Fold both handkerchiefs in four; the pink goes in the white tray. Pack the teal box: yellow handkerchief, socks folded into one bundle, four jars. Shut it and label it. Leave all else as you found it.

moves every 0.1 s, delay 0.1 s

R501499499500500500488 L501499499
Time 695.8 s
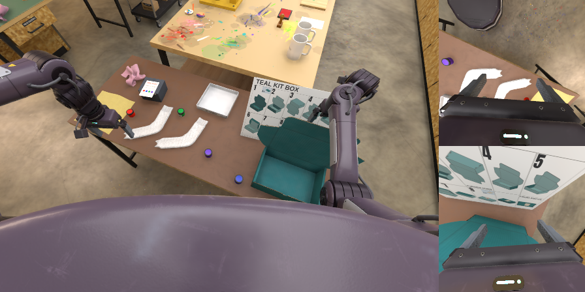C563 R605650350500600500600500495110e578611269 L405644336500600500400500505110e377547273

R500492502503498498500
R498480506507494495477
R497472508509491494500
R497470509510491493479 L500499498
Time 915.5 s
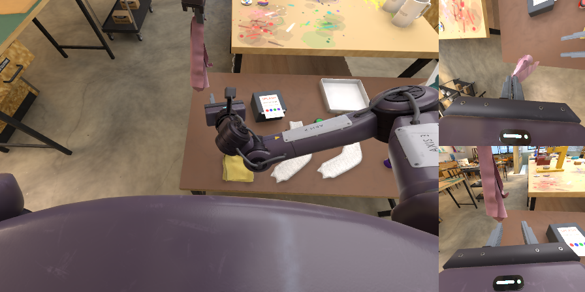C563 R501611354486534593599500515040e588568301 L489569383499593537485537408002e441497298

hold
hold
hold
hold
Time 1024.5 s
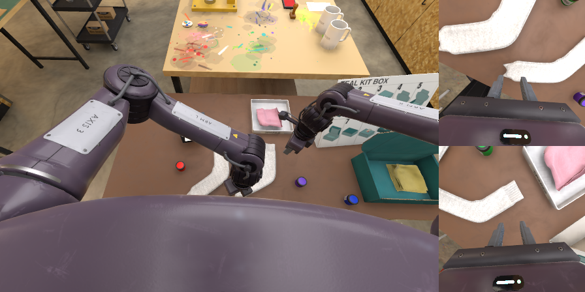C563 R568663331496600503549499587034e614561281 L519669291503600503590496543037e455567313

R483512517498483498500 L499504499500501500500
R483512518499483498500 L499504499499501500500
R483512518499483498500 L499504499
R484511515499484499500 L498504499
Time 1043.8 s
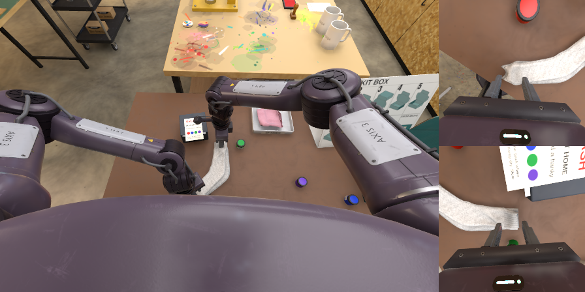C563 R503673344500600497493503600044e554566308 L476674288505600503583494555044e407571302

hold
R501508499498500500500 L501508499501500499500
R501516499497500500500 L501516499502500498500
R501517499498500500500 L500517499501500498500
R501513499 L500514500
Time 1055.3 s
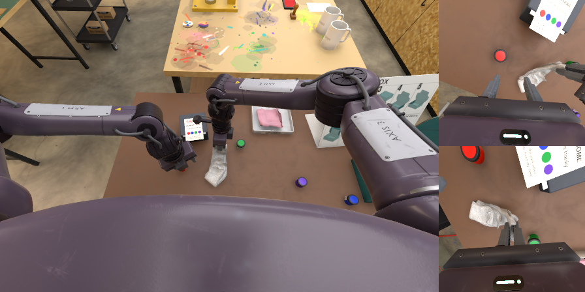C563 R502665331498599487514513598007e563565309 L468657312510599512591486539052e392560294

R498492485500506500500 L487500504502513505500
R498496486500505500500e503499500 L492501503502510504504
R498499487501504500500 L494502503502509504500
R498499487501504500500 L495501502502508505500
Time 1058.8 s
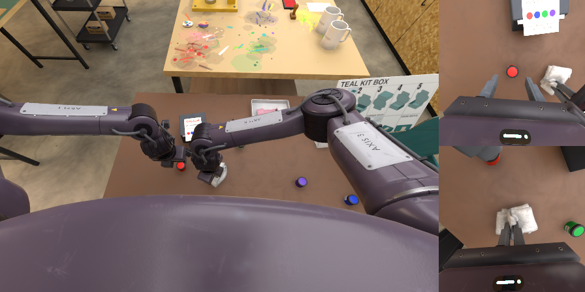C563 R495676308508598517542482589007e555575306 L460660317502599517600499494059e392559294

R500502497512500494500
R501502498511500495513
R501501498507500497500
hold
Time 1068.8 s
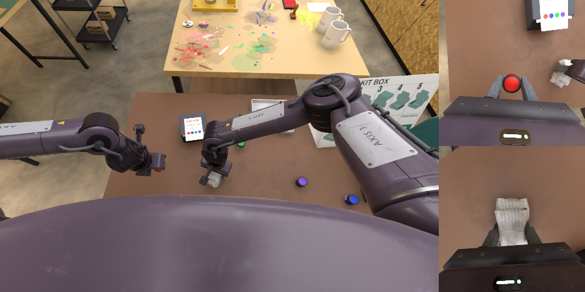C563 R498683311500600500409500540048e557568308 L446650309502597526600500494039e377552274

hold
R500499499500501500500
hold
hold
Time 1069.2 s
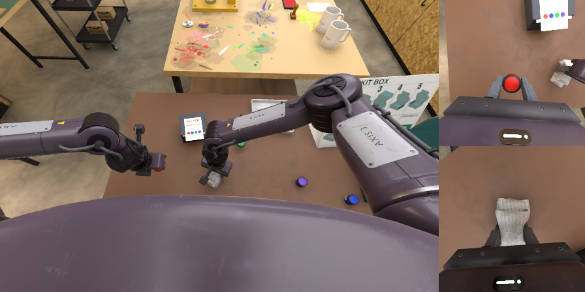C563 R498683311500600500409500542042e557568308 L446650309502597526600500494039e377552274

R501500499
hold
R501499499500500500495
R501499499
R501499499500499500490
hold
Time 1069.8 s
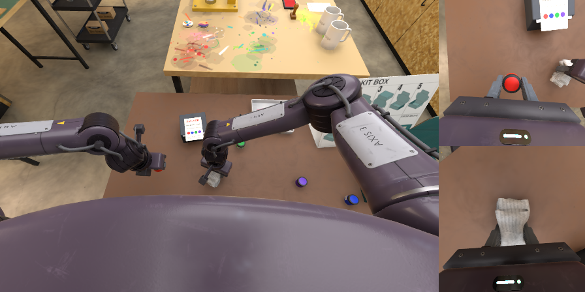C563 R498683311500600500409500542042e557568308 L446650309502597526600500494039e377552274

R501500499500499500492
hold
R501499499
hold
R501497499
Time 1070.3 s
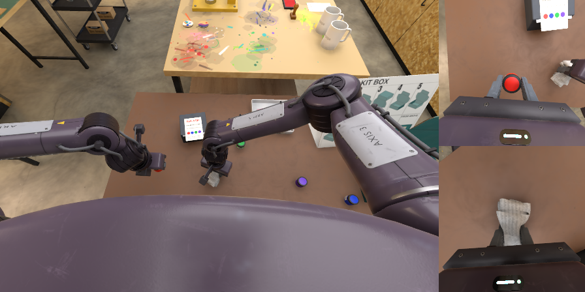C563 R498683311500600500408500540028e557568308 L446650309502597526600500494039e377552274

R501495499
R500493500
R500491499
R501489499500501501500
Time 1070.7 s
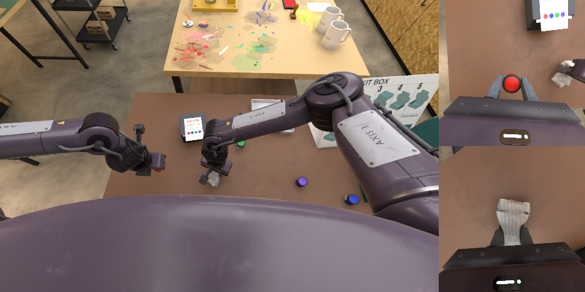C563 R498681311500600500409500540028e558567309 L446650309502597526600500494039e377552274

R501487499
R501487499501501500500
R501492499
hold
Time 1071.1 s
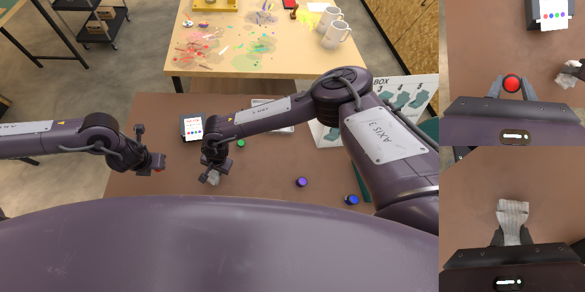C563 R498676311500600500409499542028e560564309 L446650309502597526600500494039e377552274

hold
R503490499500503500497
R505480499501506500500
R506477499501508500500
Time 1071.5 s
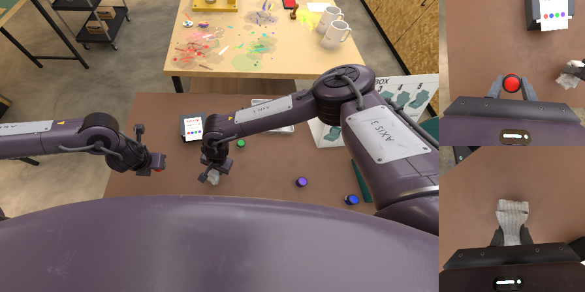C563 R499673311500600501410499545028e562562309 L446650309502597526600500494039e378552274

R506479498501508500500
R509484499501511500500
R511489499501515501497e512496499
R512492499501517501500e513496499
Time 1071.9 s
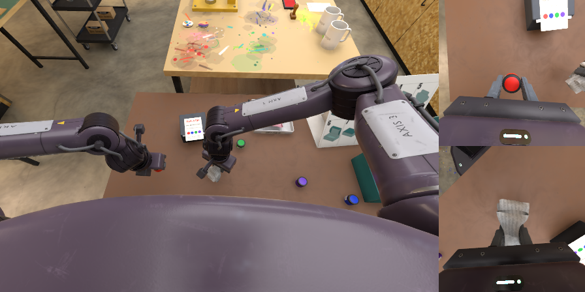C563 R502665311500600502419498558023e568559310 L446650309502597526600500494039e377552274

R512493499501517501500
R512493499501517500500
R512492498501517500500
R512492498501517501500
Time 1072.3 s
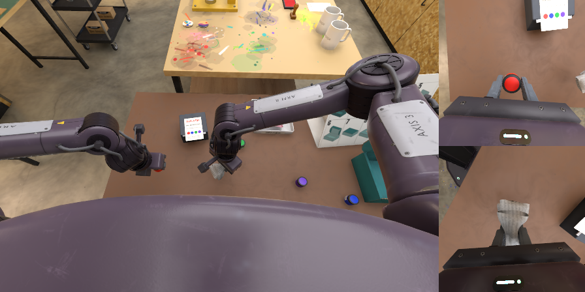C563 R507662311500600504436497577023e573558309 L445650309502597526600500494039e377552274

R512492499501517501503
R513493499501516501500
R512493498501516501500
R512492499501517500500
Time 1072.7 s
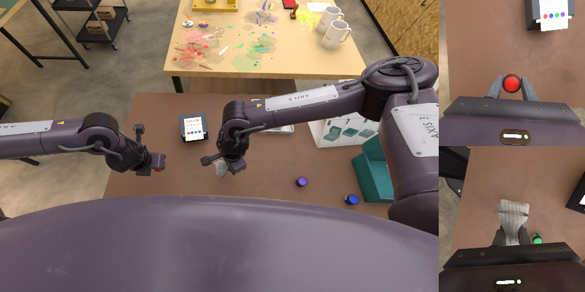C563 R512659310499600506458494591026e580558307 L445650309502597526600500494039e377552274

R512492499501517500497
R512492499501517501500
R513493499501517501500
R513495498500516501496
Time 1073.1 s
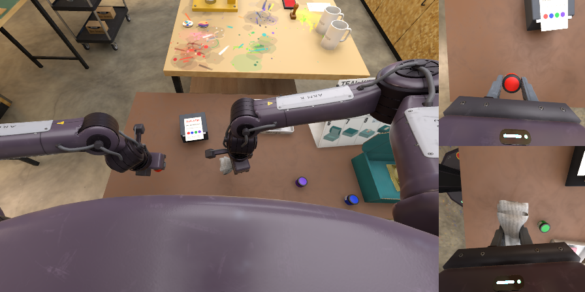C563 R517655310500600507483493598023e586558305 L445650309502597526600500494039e377552274

R514498498500516501500e512498495
R514499498500517501500
R514499499500517502500
R514499499501516502500
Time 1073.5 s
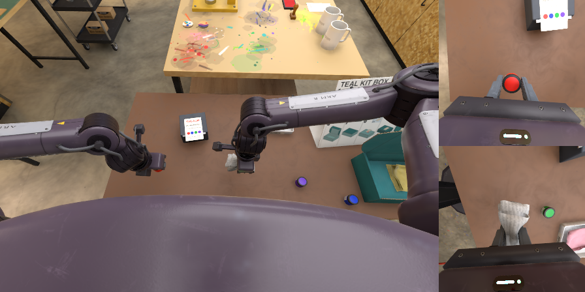C563 R523655310500600507509493599023e592558302 L445650309502597526600500494039e377552274

R514498498501516501503
R514498498500517501500
R514499498500517502500
R515499499500516502500
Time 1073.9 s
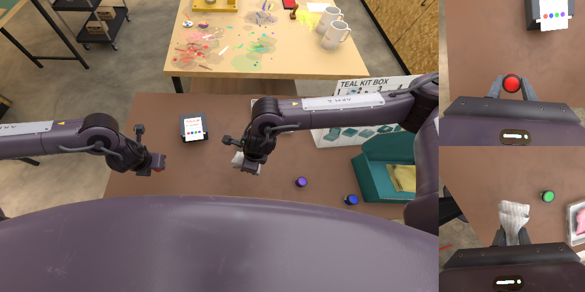C563 R528654310500600508534492594026e598559298 L445650309502597526600500494039e377552274

R515499499501516501497
R514499498501517501500
R514498498500517501500e510497493
R514498499500517502509
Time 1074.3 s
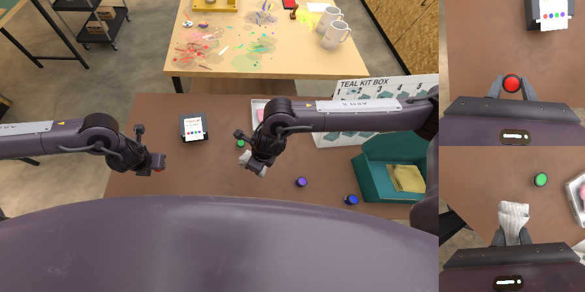C563 R535654310500600509557493582023e603559294 L445650309502597526600500494039e377552274

R514499499500516502500
R514499498500516501500
R514498498501517501500
R514498499501517502500
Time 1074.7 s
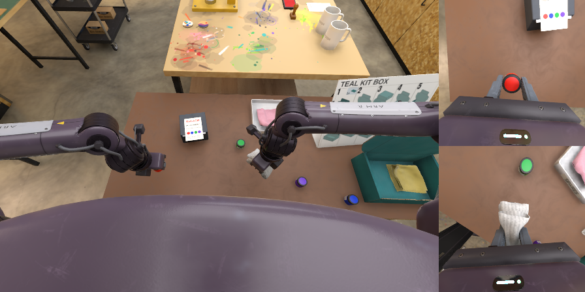C563 R540654309500600509576494565025e609559289 L445650309502597526600500494039e377552274

R514499499500516502500
R514499498500516501500
R513499498501517501500
R513499499501517501500
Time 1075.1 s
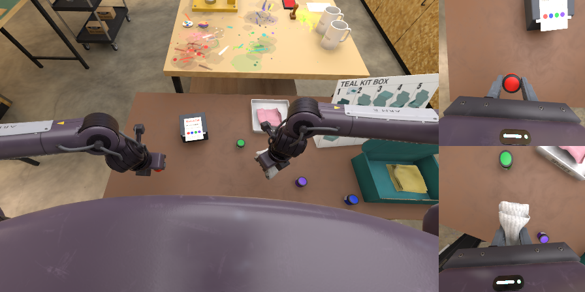C563 R546653309500600510590495544025e614559284 L445650309502597526600500494039e377552274

R514499499500516502500
R514498499500516502500e509496489
R514498498500517501500e508496491
R514499498501517501500e508497490
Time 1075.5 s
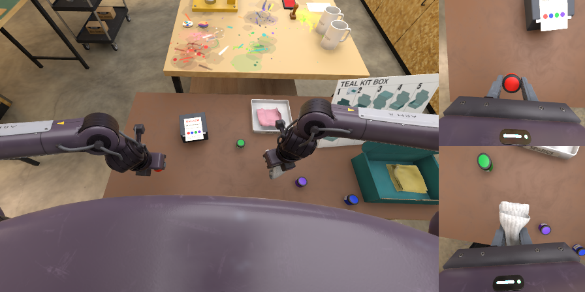C563 R552653309500599510598498519025e618558279 L445650309502597526600500494039e377552274

R513499499501515501500
R508499499500509501500
hold
hold
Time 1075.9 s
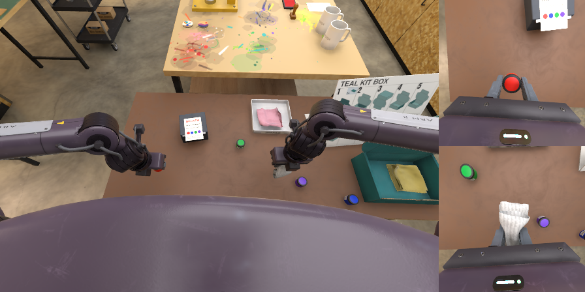C563 R557652309501599510600499501025e620557276 L445650309502597526600500494039e377552274

hold
hold
R500499499
R499499499
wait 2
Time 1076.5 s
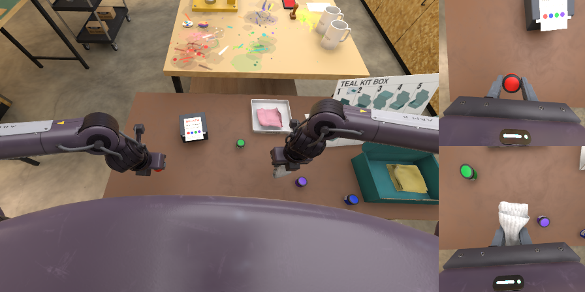C563 R556652309501599510600499502025e620557276 L445650309502597526600500494039e377552274

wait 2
B500499500
B500498500
B500496500
B500495500
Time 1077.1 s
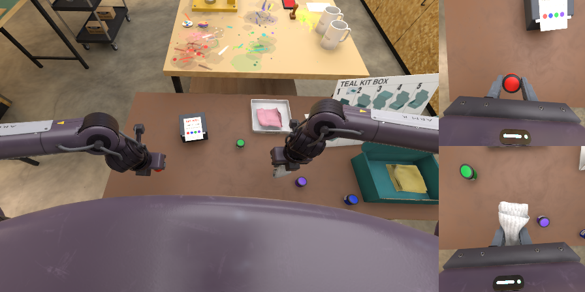C563 R556652309501599510600499502025e620557276 L445650309502597526600500494039e377552274

B500494500
B500493500
B500491500
B500490500
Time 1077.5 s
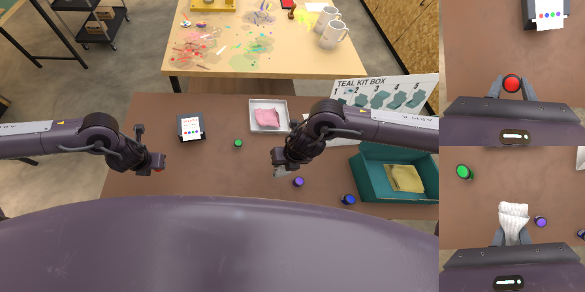C563 R556652309501599510600499502025e620557276 L445650309502597526600500494039e377552274

B500490500
B500490500
B500490500
B500490500
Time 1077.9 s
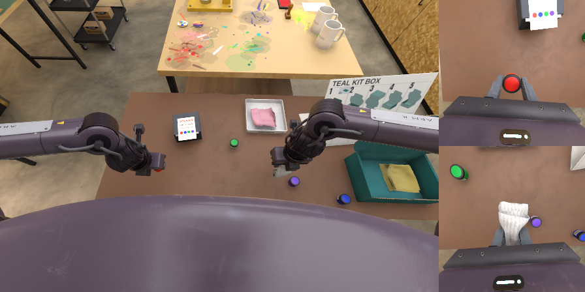C563 R556652309501599510600499502025e620557276 L445650309502597526600500494039e377552274

B500491500
B500491500
B500492500
B500493500
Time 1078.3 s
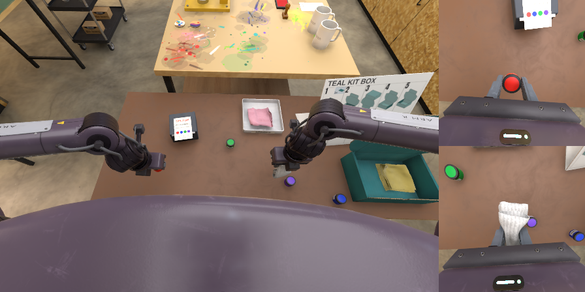C563 R556652309501599510600499502025e620557276 L445650309502597526600500494039e377552274

B500494500
B500496500
B500497500
hold
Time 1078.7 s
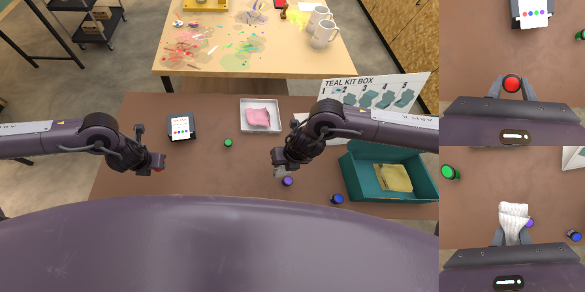C563 R556652309501599510600499502025e620557276 L445650309502597526600500494039e377552274

hold
B500499500
B500497500
B500495500
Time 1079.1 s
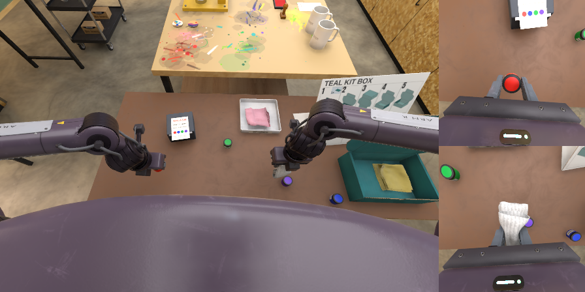C563 R556652309501599510600499502025e620557276 L445650309502597526600500494039e377552274

B500493500
B500492500
B500492500
B500491500
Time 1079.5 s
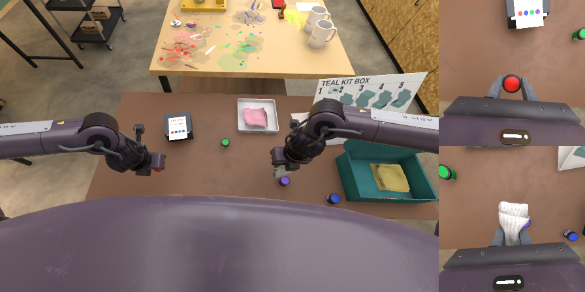C563 R556652309501599510600499502025e620557276 L445650309502597526600500494039e377552274

B500490500
B500490500
B500490500
B500490500
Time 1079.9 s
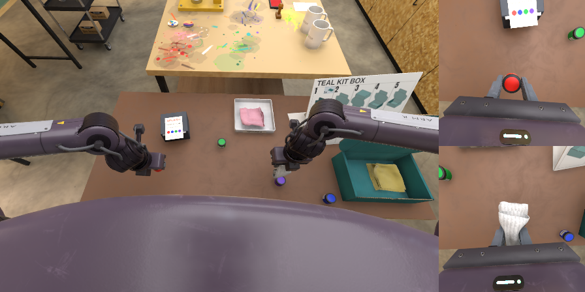C563 R556652309501599510600499502025e620557276 L445650309502597526600500494039e377552274

B500490500
B500491500
B500492500
B500493500
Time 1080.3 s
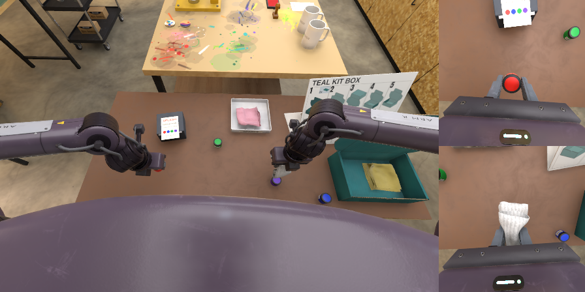C563 R556652309501599510600499502025e620557276 L445650309502597526600500494039e377552274

B500494500
B500496500
B500497500
hold
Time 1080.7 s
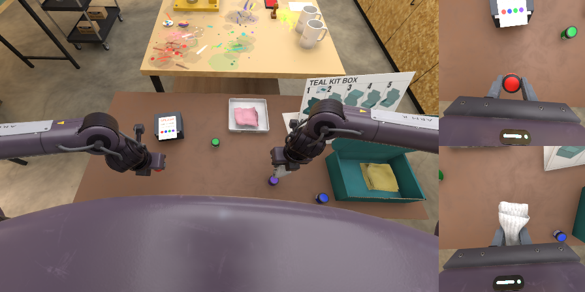C563 R556652309501599510600499502025e620557276 L445650309502597526600500494039e377552274

hold
B500499500
B500497500
B500495500
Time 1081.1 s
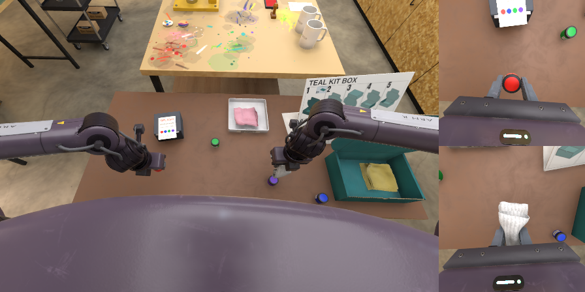C563 R556652309501599510600499502025e620557276 L445650309502597526600500494039e377552274

B500494500
B500492500
B500491500
B500491500
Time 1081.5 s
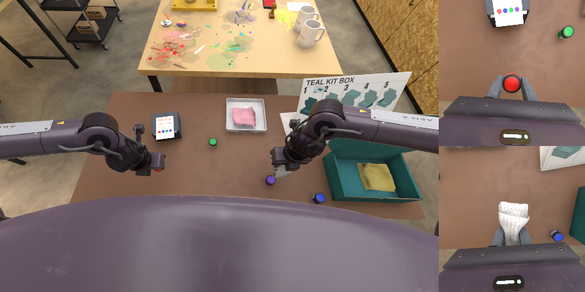C563 R556652309501599510600499502025e620557276 L445650309502597526600500494039e377552274

B500491500
B500490500
B500490500
B500490500
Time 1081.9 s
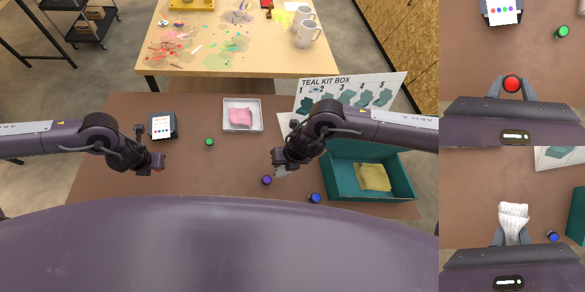C563 R556652309501599510600499502025e620557276 L445650309502597526600500494039e377552274

B500490500
B500491500
B500492500
B500493500
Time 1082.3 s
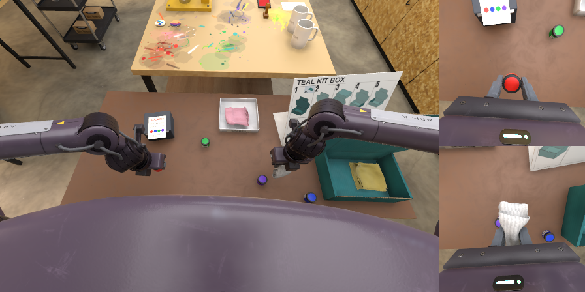C563 R556652309501599510600499502025e620557276 L445650309502597526600500494039e377552274

B500494500
B500495500
B500497500
hold
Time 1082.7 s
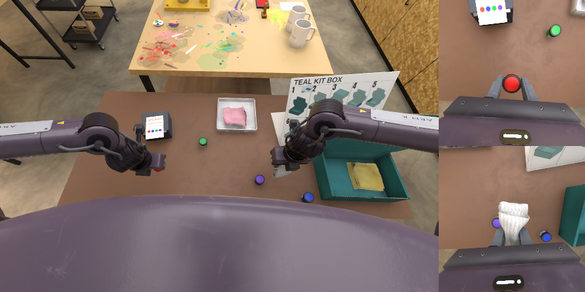C563 R556652309501599510600499502025e620557276 L445650309502597526600500494039e377552274

B500497500
B500490500
B500481500
B500472500
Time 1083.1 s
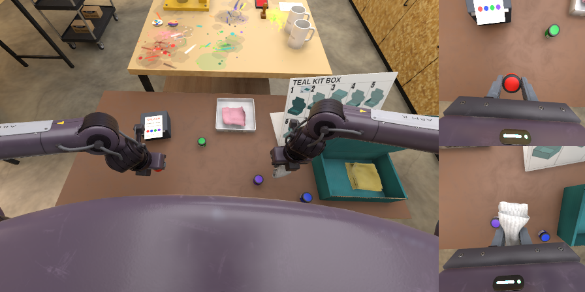C563 R557652309501599510600499502025e622557276 L446650309502597526600499494039e379552274

B500464500
B500457500
B500450500
B500445500
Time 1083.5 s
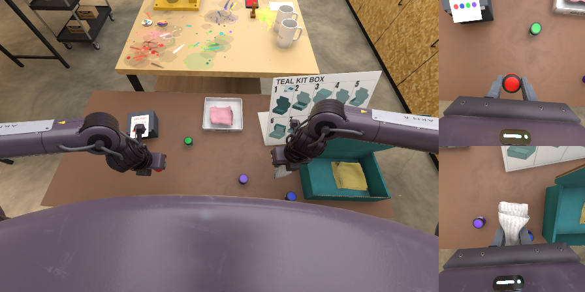C563 R557652309501599510600499502025e621557276 L446650309502597526600500494039e378552274

B500441500
B500438500
B500437500
B500437500
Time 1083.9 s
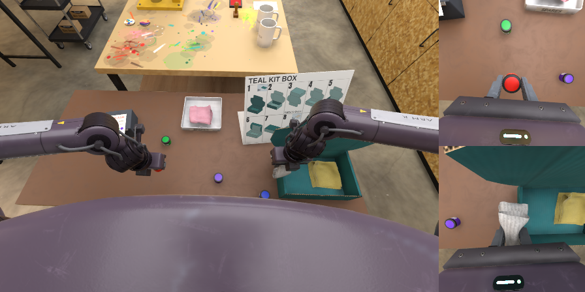C563 R556652309501599510600499502025e620557276 L445650309502597526600500494039e377552274

B500438500
B500441500
B500445500
B500451501
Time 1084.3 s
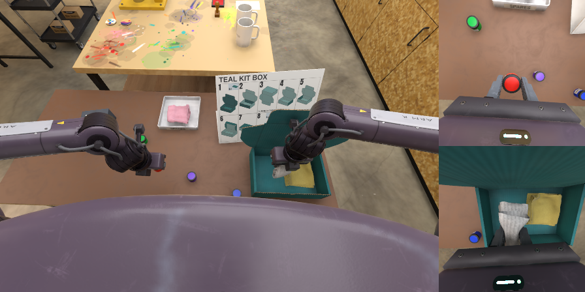C563 R556653309501599510600499502025e619557276 L445650309502597526600500494039e376552274

B500457501
B500465500
B500473500
B500482500
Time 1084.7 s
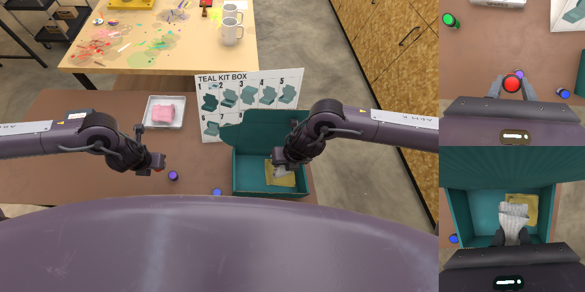C563 R556653309500599510600499502025e618557276 L445650309501597526600500494039e375552274

B500491500
hold
hold
hold
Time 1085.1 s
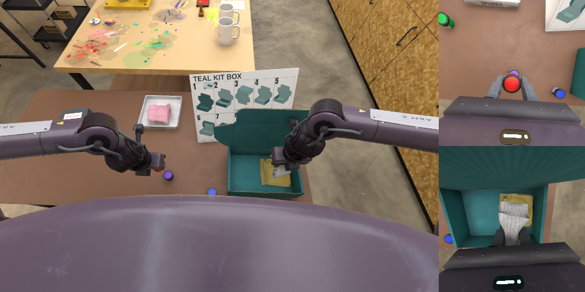C563 R556652309501599510600499502025e620557276 L445650309502597526600500494039e377552274

hold
hold
R503509500
R504518501499501500500
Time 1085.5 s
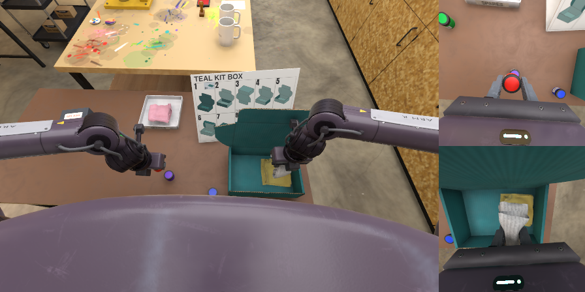C563 R557654309501599510600499502025e620558276 L445650309502597526600500494039e377552274

R503521501
R503520501499501501500
R504521501498502501500
R504520501
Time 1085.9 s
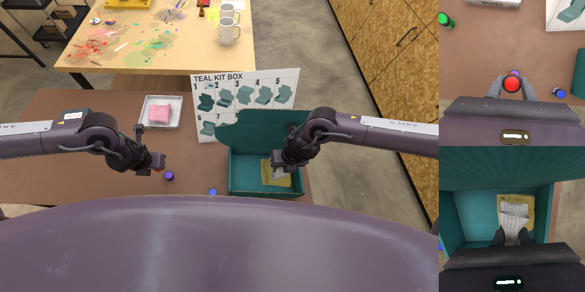C563 R558664310500600507600500499025e619562277 L445650309502597526600500494039e377552274

R503517501499501500500
R502515500499501500500
R501514501499501500500
R501514500499501500500
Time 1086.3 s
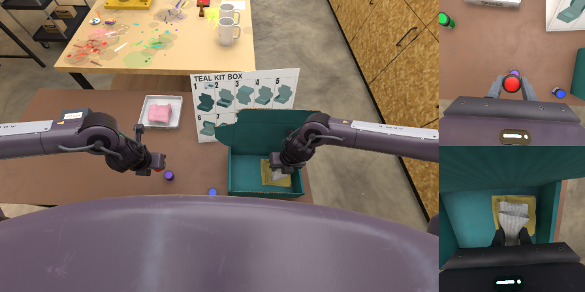C563 R559671311501600505600500498025e617565278 L445650309502597526600500494039e377552274

R501514501499501500500e495504506
R502513501499500500500e495503506
R501510500499500501500
R500508499
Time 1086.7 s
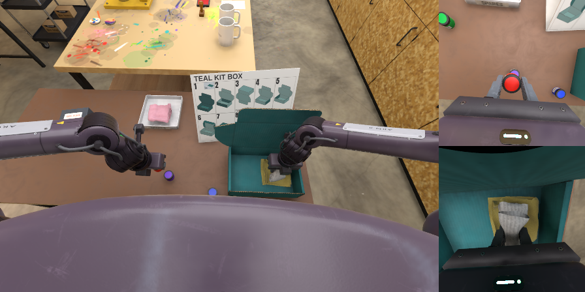C563 R560677311500600504600500497025e615566279 L445650309502597526600500494039e377552274

R500508499499500500500
R500507498499500500509
hold
R501501499500501500519
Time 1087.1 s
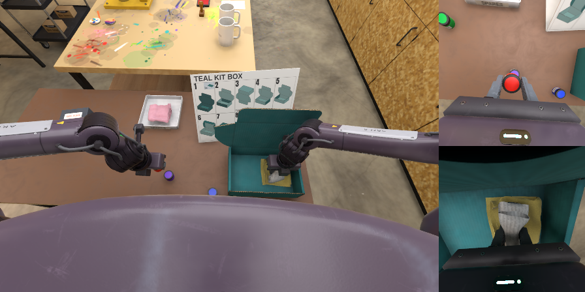C563 R560680311500600502600500497025e614568280 L445650309502597526600500494039e377552274

hold
R500499500501501500521
hold
R500499499500501500510
